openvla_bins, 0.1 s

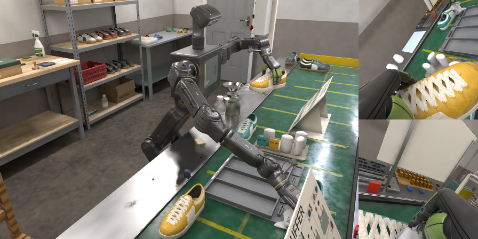R 455 353 1030, 36 92 15, 38 0 -93, 0, tips 6 44 123, 21 43 123, 4 58 130, -13 47 122, -28 49 109. L 519 -226 1687, 2 90 43, -48 -37 80, 74, tips 15 0 124, 21 -89 125, 4 -89 126, -12 -89 122, -27 -89 109. Base. Camera 837, -1 -90 -43

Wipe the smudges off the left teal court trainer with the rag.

125 132 125 128 128 128 0 128 128 128 128 128 128 128 128 128 128 128 128 128 128 128 128 128 128 128 128 128 157 128 128 128 128 128 128 128 128 128 128 128 128 128 128 128 128 128 128
